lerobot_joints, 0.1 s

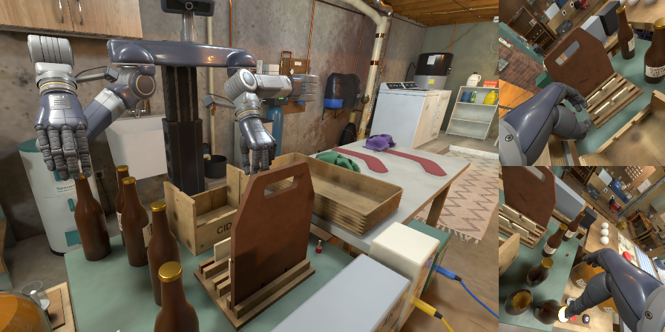R joints 68 59 -38 106 55 -105 5, 450 -392 276, 0 0 -100, 100 0 0, 96, tips 15 -12 123, 21 106 124, 4 106 125, -13 107 122, -28 104 102. L joints 11 90 -87 85 56 -80 75, 546 -37 215, -2 -4 -100, -100 4 2, 24, tips 15 -27 124, 24 -66 125, 6 -66 125, -10 -40 66, -21 -39 60. Torso joints 590. Base. Camera 1034 -359 463, -78 51 -36, 53 85 3
{"right_j1.pos": 68.3, "right_j2.pos": 58.8, "right_j3.pos": -38.3, "right_j4.pos": 106.1, "right_j5.pos": 55.1, "right_j6.pos": -105.2, "right_j7.pos": 4.7, "right_grip.pos": 100, "right_thumb_x.pos": 14.9, "right_thumb_y.pos": -12.0, "right_thumb_z.pos": 123.1, "right_index_x.pos": 21.1, "right_index_y.pos": 105.6, "right_index_z.pos": 124.2, "right_middle_x.pos": 3.9, "right_middle_y.pos": 106.3, "right_middle_z.pos": 125.3, "right_ring_x.pos": -12.5, "right_ring_y.pos": 106.7, "right_ring_z.pos": 121.6, "right_little_x.pos": -28.2, "right_little_y.pos": 104.4, "right_little_z.pos": 102.2, "left_j1.pos": 10.7, "left_j2.pos": 90.4, "left_j3.pos": -87.5, "left_j4.pos": 84.7, "left_j5.pos": 56.2, "left_j6.pos": -79.7, "left_j7.pos": 74.9, "left_grip.pos": 25, "left_thumb_x.pos": 15.0, "left_thumb_y.pos": -27.3, "left_thumb_z.pos": 124.2, "left_index_x.pos": 23.9, "left_index_y.pos": -66.2, "left_index_z.pos": 125.3, "left_middle_x.pos": 6.0, "left_middle_y.pos": -65.9, "left_middle_z.pos": 124.8, "left_ring_x.pos": -9.7, "left_ring_y.pos": -40.3, "left_ring_z.pos": 65.8, "left_little_x.pos": -21.3, "left_little_y.pos": -39.2, "left_little_z.pos": 59.9, "t1.pos": 589.9, "forward.pos": 0.0, "left.pos": 0.0, "turn_left.pos": 0.0}

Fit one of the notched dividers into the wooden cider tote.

{"right_j1.pos": 68.1, "right_j2.pos": 59.3, "right_j3.pos": -38.0, "right_j4.pos": 106.0, "right_j5.pos": 55.4, "right_j6.pos": -105.5, "right_j7.pos": 4.9, "right_grip.pos": 100, "right_thumb_x.pos": 14.9, "right_thumb_y.pos": -12.0, "right_thumb_z.pos": 123.1, "right_index_x.pos": 21.1, "right_index_y.pos": 105.6, "right_index_z.pos": 124.3, "right_middle_x.pos": 3.9, "right_middle_y.pos": 106.3, "right_middle_z.pos": 125.3, "right_ring_x.pos": -12.6, "right_ring_y.pos": 106.7, "right_ring_z.pos": 121.6, "right_little_x.pos": -28.2, "right_little_y.pos": 104.3, "right_little_z.pos": 102.2, "left_j1.pos": 1.1, "left_j2.pos": 88.2, "left_j3.pos": -90.7, "left_j4.pos": 73.2, "left_j5.pos": 53.0, "left_j6.pos": -78.5, "left_j7.pos": 78.3, "left_grip.pos": 25, "left_thumb_x.pos": 15.1, "left_thumb_y.pos": -26.9, "left_thumb_z.pos": 124.1, "left_index_x.pos": 23.8, "left_index_y.pos": -65.8, "left_index_z.pos": 124.7, "left_middle_x.pos": 6.0, "left_middle_y.pos": -66.2, "left_middle_z.pos": 124.9, "left_ring_x.pos": -9.8, "left_ring_y.pos": -40.4, "left_ring_z.pos": 66.4, "left_little_x.pos": -21.2, "left_little_y.pos": -39.2, "left_little_z.pos": 60.2, "t1.pos": 587.8, "forward.pos": -0.1, "left.pos": 0.0, "turn_left.pos": 0.0}
